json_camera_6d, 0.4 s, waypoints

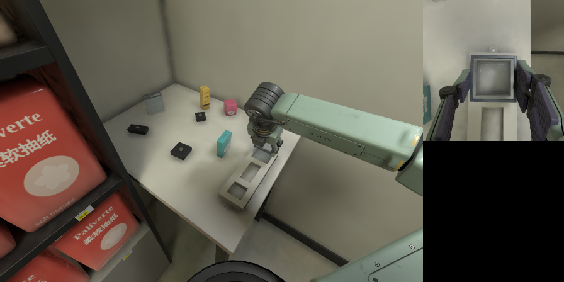R 179 14 638, 26 39 88, 81 40 -42, 57. Base. Head 18 45. Camera 531, 0 -71 -70
{"arm": {"position": [0.179, 0.014, 0.638], "rotation": [0.519, -0.828, 0.214, 0.815, 0.404, -0.416], "gripper": 0.057}, "base": [0.000, 0.000, 0.000], "head": [0.318, 0.777]}

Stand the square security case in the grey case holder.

{"arm": {"position": [0.179, 0.015, 0.639], "rotation": [0.520, -0.827, 0.215, 0.815, 0.404, -0.417], "gripper": 0.072}, "base": [0.000, 0.000, 0.000], "head": [0.319, 0.776]}
